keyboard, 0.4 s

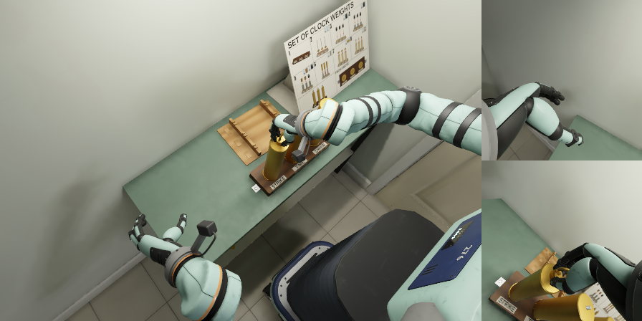R 116 621 379, 0 100 -1, -62 0 78, 10, tips 12 27 104, 20 51 105, 4 50 105. L -142 545 146, -7 64 76, 100 0 9, 66, tips 13 0 105, 20 -79 106, 5 -79 105. Base. Camera 866, 2 89 46, 100 -2 0

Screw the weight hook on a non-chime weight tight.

R> q17 z4 thumb -2 -18 6 index 2 10 3 middle -1 12 5 L> x1
